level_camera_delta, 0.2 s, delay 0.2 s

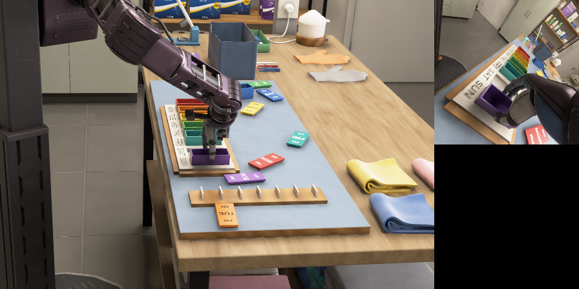R 22 711 1550, 0 100 0, -15 0 99, 35, tips 13 15 105, 20 63 105, 5 63 105, -8 36 47, -18 35 43. Base. Camera 773, 2 41 91, 100 -5 0

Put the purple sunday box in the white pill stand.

R500501500500500500507t500496500i500504500m500504500r500499501l500500500 B500500500
